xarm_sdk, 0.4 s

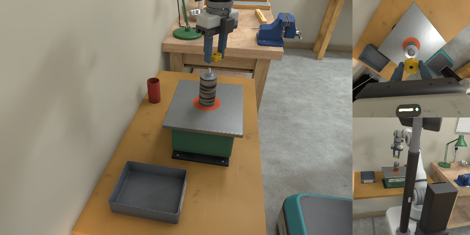R 688 14 324, 0 0 -100, -68 -73 0, 40. Camera 680 694 632, 14 -77 -62, -99 -17 -1
arm.set_servo_cartesian([688.3, 13.5, 323.9, -179.9, 0.0, -43.1])
arm.set_gripper_position(311)

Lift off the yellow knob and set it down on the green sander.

arm.set_servo_cartesian([670.6, 37.4, 322.7, -180.4, 0.2, -93.5])
arm.set_gripper_position(235)
